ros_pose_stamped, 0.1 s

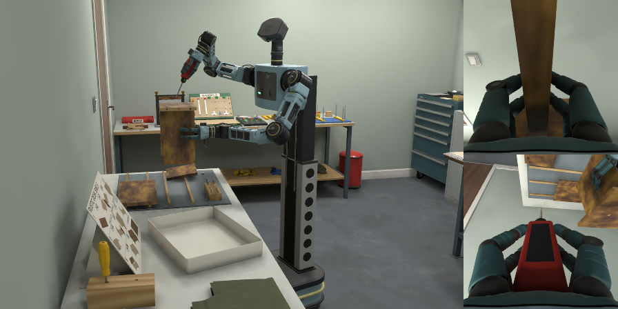R 453 -281 580, 57 -10 -82, 17 98 0, 35, tips 19 -26 129, 19 25 130, -19 25 130, -19 -25 130. L 577 -52 304, 96 -27 2, 27 96 1, 8, tips 19 9 130, 19 -16 130, -19 -16 130, -19 9 130. Base. Camera 1401 2069 759, -45 -86 -24, -89 46 0
right_pose: {position: {x: 0.4532, y: -0.2813, z: 0.5803}, orientation: {x: 0.083, y: 0.950, z: -0.025, w: 0.300}}
right_gripper: {position: 0.0349}
right_thumb: {thumb_x: 0.0185, thumb_y: -0.0259, thumb_z: 0.1294}
right_index: {index_x: 0.0186, index_y: 0.0252, index_z: 0.1300}
right_middle: {middle_x: -0.0186, middle_y: 0.0254, middle_z: 0.1301}
right_ring: {ring_x: -0.0186, ring_y: -0.0249, ring_z: 0.1299}
left_pose: {position: {x: 0.5773, y: -0.0520, z: 0.3041}, orientation: {x: 0.101, y: 0.694, z: -0.095, w: 0.707}}
left_gripper: {position: 0.0084}
left_thumb: {thumb_x: 0.0187, thumb_y: 0.0087, thumb_z: 0.1298}
left_index: {index_x: 0.0186, index_y: -0.0159, index_z: 0.1301}
left_middle: {middle_x: -0.0186, middle_y: -0.0157, middle_z: 0.1304}
left_ring: {ring_x: -0.0186, ring_y: 0.0091, ring_z: 0.1304}
base: {forward: 0.0000, left: 0.0000, turn_left: 0.000}

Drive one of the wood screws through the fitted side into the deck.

right_pose: {position: {x: 0.4519, y: -0.2806, z: 0.5814}, orientation: {x: 0.083, y: 0.950, z: -0.024, w: 0.300}}
right_gripper: {position: 0.0202}
right_thumb: {thumb_x: 0.0184, thumb_y: 0.0022, thumb_z: 0.1183}
right_index: {index_x: 0.0196, index_y: -0.0196, index_z: 0.1021}
right_middle: {middle_x: -0.0176, middle_y: -0.0185, middle_z: 0.1041}
right_ring: {ring_x: -0.0176, ring_y: 0.0181, ring_z: 0.1029}
left_pose: {position: {x: 0.5706, y: -0.0724, z: 0.2442}, orientation: {x: 0.104, y: 0.694, z: -0.097, w: 0.705}}
left_gripper: {position: 0.0000}
left_thumb: {thumb_x: 0.0185, thumb_y: -0.0222, thumb_z: 0.1088}
left_index: {index_x: 0.0186, index_y: 0.0313, index_z: 0.0890}
left_middle: {middle_x: -0.0186, middle_y: 0.0304, middle_z: 0.0924}
left_ring: {ring_x: -0.0186, ring_y: -0.0348, ring_z: 0.0864}
base: {forward: 0.0001, left: 0.0001, turn_left: 0.000}
